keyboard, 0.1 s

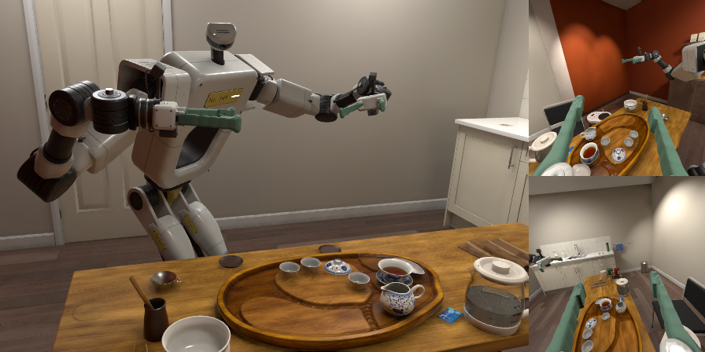R -64 156 913, 99 7 14, 15 -3 -99, 124. L 333 208 1454, -45 7 -89, -85 25 46, 124. Camera 711, 1 30 96, 100 -2 0

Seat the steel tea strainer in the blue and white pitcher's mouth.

R> r4 L> d1 r4
